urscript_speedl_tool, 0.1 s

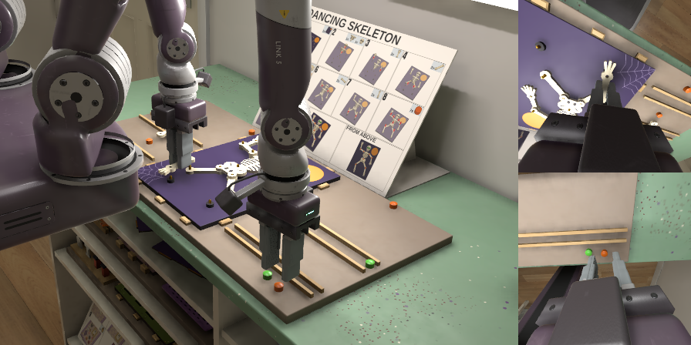R 42 550 782, 0 100 0, 70 0 -71, 30. L -136 547 1113, -1 100 0, -79 -1 62, 11. Base. Camera 610, 1 46 89, 100 -2 0

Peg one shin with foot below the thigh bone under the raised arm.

speedl(in_tool([0.000, 0.000, 0.000, 0.00, 0.00, 0.00]), a=5) # right
rq_move(174) # right
speedl(in_tool([0.000, 0.000, 0.000, 0.00, 0.00, 0.00]), a=5) # left
rq_move(255) # left
set_base([0.000, 0.000, 0.00])
